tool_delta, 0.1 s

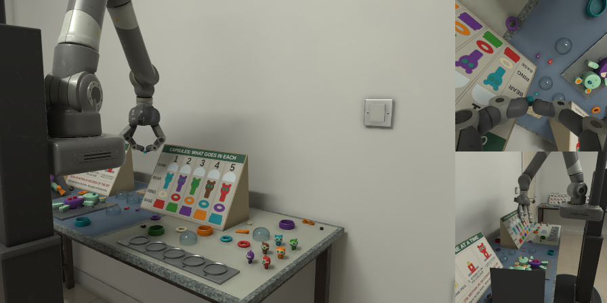R -312 206 1374, -5 99 15, -100 -5 -3, 5, tips 0 -16 158, 30 116 164, 0 12 160, -30 116 164. Base. Camera 441, 0 15 99, 100 -1 0

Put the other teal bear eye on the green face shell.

R489550515498501489496t500502499i500500500m500499499r500500500 B500500500
